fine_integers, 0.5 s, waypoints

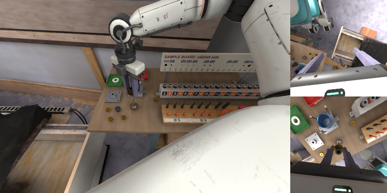R 454 -119 145, 0 0 -100, -90 -43 0, 39. L 318 305 345, 0 0 -100, 0 100 0, 128. Base. Head -26 50. Camera 139 -34 489, 57 -29 -77, -45 -90 0
45414,-11878,14495,-26504,16826,-62,3854,31801,30502,34457,20,-31415,11,12800,0,0,0,-4620,8738

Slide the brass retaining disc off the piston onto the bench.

43861,-15861,14597,-26520,16835,-41,2855,31800,30509,34459,22,-31418,9,12800,8,-3,-1,-4617,8735
